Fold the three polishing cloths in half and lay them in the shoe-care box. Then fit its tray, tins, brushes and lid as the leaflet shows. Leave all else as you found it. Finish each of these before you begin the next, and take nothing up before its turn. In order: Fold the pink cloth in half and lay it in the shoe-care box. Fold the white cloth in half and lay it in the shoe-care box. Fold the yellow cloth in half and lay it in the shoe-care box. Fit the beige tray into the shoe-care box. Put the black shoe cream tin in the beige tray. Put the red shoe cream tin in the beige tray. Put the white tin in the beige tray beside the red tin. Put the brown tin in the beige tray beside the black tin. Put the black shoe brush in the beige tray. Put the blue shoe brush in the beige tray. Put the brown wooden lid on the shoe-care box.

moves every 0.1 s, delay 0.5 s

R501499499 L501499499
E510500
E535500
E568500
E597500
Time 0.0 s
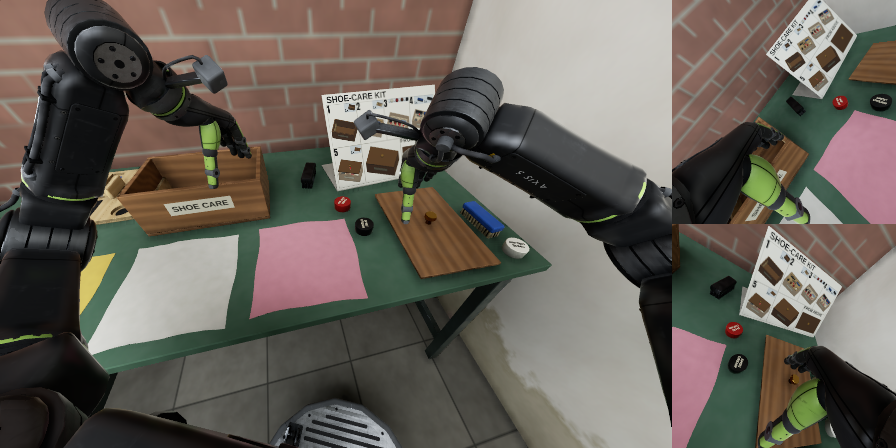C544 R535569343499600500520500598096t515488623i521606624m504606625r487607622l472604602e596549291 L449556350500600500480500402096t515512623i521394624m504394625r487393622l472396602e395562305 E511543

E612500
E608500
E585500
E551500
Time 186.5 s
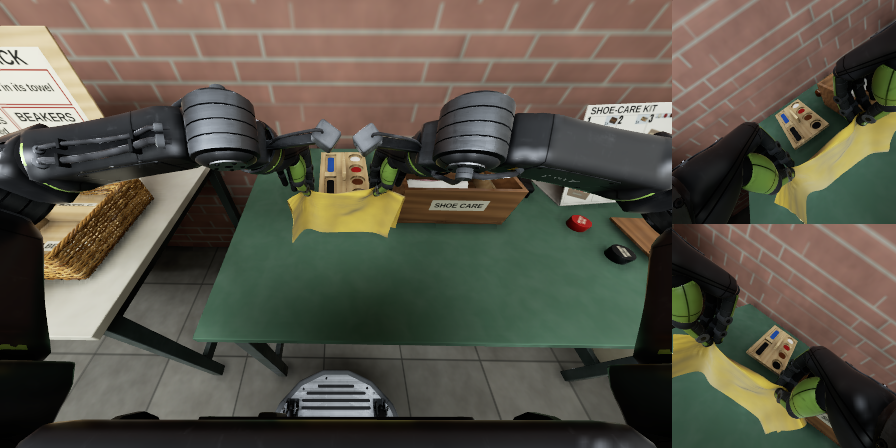C549 R520573337484598512489487598000t516544622i520558625m504556625r487552622l472554609e605543296 L486573337516598512488514402000t515461624i521450626m504453625r487453622l472451609e399542300 E500549

hold
hold
hold
hold
B500496500
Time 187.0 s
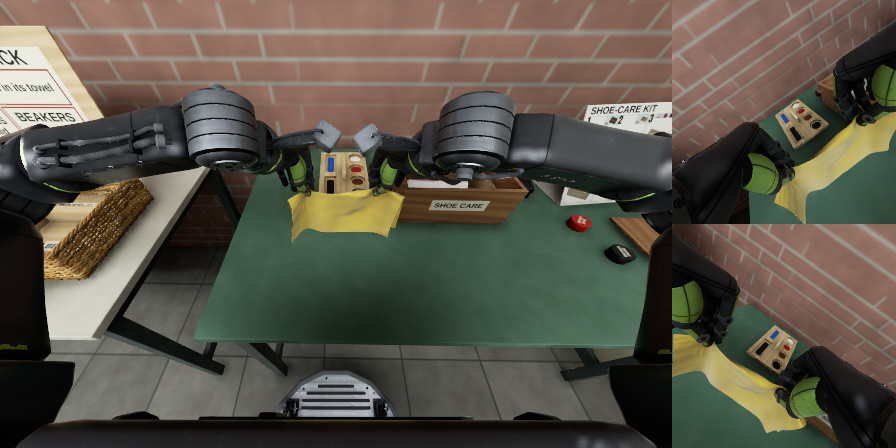C549 R520573337484598512489487598000t516544622i520558625m504556625r487552622l472554609e605543296 L486573337516598512488514402000t515461624i521450626m504453625r487453622l472451609e399542300 E500549

B500488500
B500478500
B500469500
B499460500
B499452500
B499446500
B500442499
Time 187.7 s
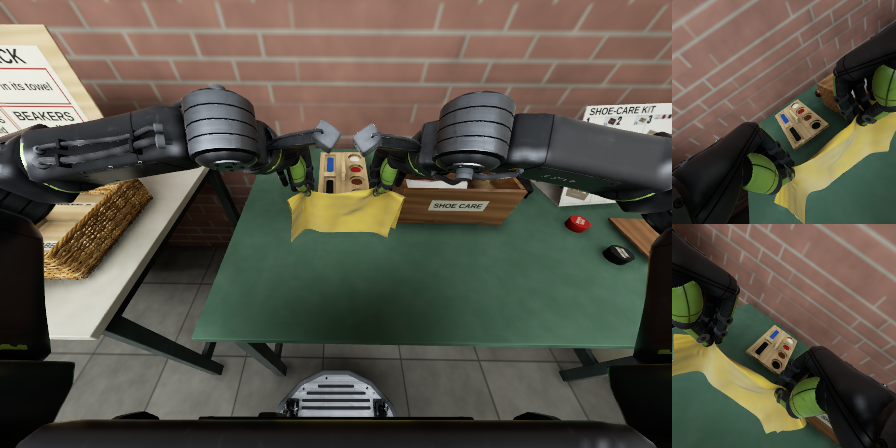C549 R520573337485598512489487598000t516544622i520558625m504556625r487552622l472554609e607543296 L486573337517598512488514402000t515461624i521450626m504453625r487453622l472451609e400542300 E500549

B500438499
B499436500
B499436500
B499438500
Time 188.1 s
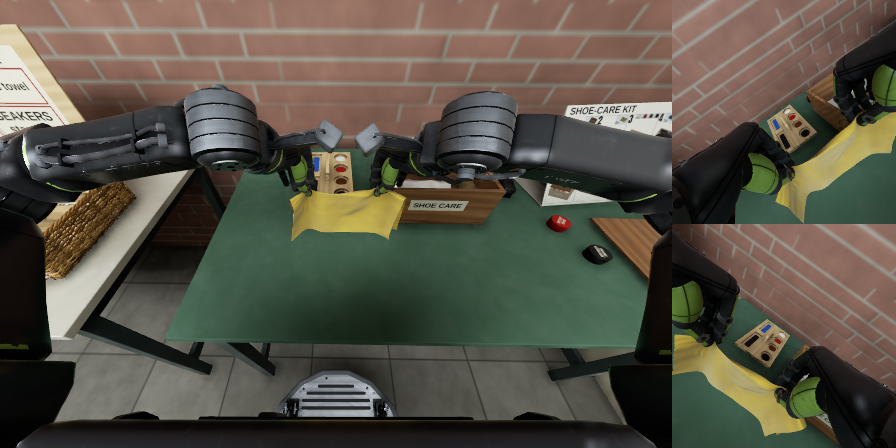C549 R521573337484598512489487598000t516544622i520558625m504556625r487552622l472554609e606543295 L486573337517598512488514402000t515461624i521450626m504453625r487453622l472451609e400542300 E500549

B500441500
B500445500
B500451499
B499459499
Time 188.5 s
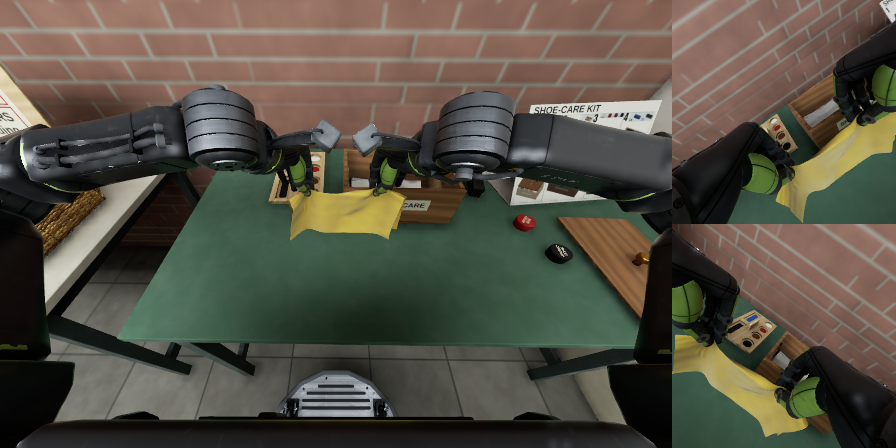C549 R520573337484598512489487598000t516544622i520558625m504556625r487552622l472554609e605543296 L486573337517598511488514402000t515461624i521450626m504453625r487453622l472451609e399542300 E500549

B499467500
B500476500
B500486500
hold
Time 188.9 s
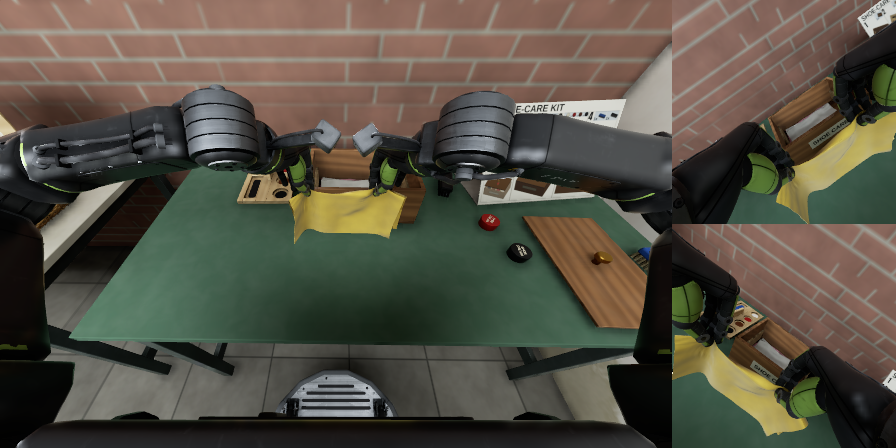C549 R520573337484598512489486598000t516544622i520558625m504556625r487552622l472554609e605543296 L485573337516598512488514402000t515461624i521450626m504453625r487453622l472451609e398542300 E500549

hold
hold
hold
hold
